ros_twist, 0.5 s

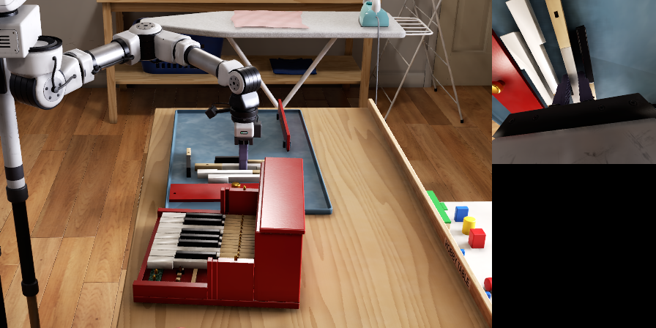R 743 8 26, 0 0 -100, 3 100 0, 16. Base. Camera 654 -1842 843, 5 91 -40, 100 -5 1

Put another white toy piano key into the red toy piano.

twist: {linear: {x: -0.002, y: -0.001, z: 0.029}, angular: {x: 0.00, y: 0.00, z: 0.00}}
gripper: {position: 0.009}
cmd_vel: {linear: {x: 0.000, y: 0.000}, angular: {z: 0.000}}
